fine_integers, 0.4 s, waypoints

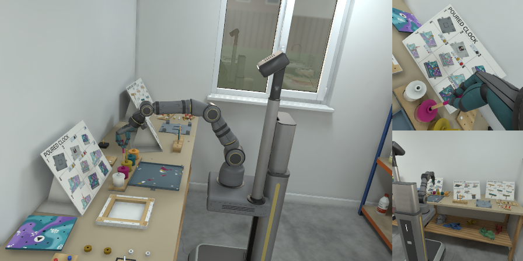R 610 128 1006, 0 0 -100, 97 22 0, 0, tips 13 32 104, 18 40 105, 3 44 106. Base. Camera 225 1513 1625, 3 -94 -34, -99 -6 9
61022,12808,100643,19557,24553,-56,0,1319,3173,10430,1755,4027,10489,332,4406,10608,0,0,0

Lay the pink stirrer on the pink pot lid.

60583,12902,99181,18894,23908,116,13,1273,3623,10311,1737,3923,10482,373,3998,10406,3,-22,0
